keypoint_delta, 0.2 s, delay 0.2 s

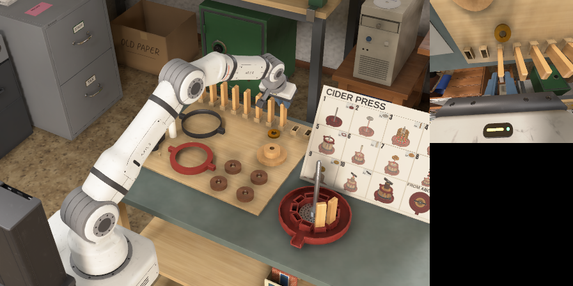R 170 1187 1575, 25 89 38, -84 0 54, 16. Base. Camera 1303, -3 65 76, 100 5 0

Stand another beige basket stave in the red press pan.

R500495500487501509513501492 B500500500
